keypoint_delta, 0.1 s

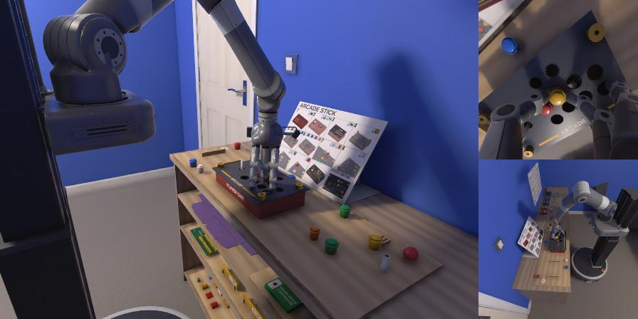R 90 384 867, 0 100 0, -18 0 -98, 29, tips 0 -28 176, 30 95 176, 0 24 178, -30 99 175. Base. Camera 477, 0 36 93, 100 -1 0

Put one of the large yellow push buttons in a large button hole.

R500500500501499505499499496t500497500i500500500m500502500r500500500 B500500500
